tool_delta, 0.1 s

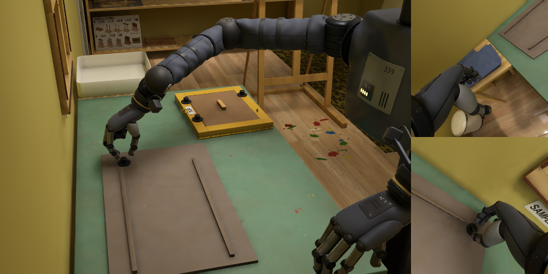R -222 644 1083, -1 100 0, -98 -1 -19, 22, tips 15 29 124, 24 65 126, 6 65 126, -10 40 66, -22 39 59. L 221 514 530, 0 100 0, 98 0 19, 72, tips 15 -3 125, 21 -90 125, 4 -91 125, -12 -91 122, -28 -93 108. Camera 688, 0 48 88, 100 0 0

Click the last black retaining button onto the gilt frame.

R500501515500500500499t499500500i500500500m500500500r500500500l500500500 L500500500500500500501t500499500i500500500m500500500r500500500l500500500
